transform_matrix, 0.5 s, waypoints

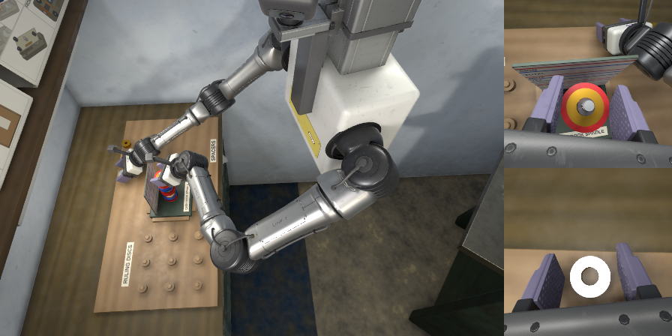R 689 -292 886, 77 -6 -64, -8 -100 0, 60. L 523 -128 1056, 67 -37 -64, -49 -87 0, 52. Base. Camera 391 515 2068, -15 -49 -86, -95 30 -1
right matrix: 0.639 -0.076 0.765 0.689 -0.050 -0.997 -0.058 -0.292 0.767 -0.001 -0.641 0.886; gripper: 0.060
left matrix: 0.561 -0.487 0.670 0.523 -0.315 -0.873 -0.372 -0.128 0.766 -0.002 -0.643 1.056; gripper: 0.052
base: 0.000 0.000 0.000

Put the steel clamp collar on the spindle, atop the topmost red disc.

right matrix: 0.640 -0.068 0.765 0.690 -0.044 -0.998 -0.052 -0.291 0.767 0.000 -0.642 0.889; gripper: 0.039
left matrix: 0.561 -0.487 0.670 0.520 -0.315 -0.873 -0.371 -0.126 0.766 -0.003 -0.643 1.056; gripper: 0.066
base: 0.000 0.000 0.001
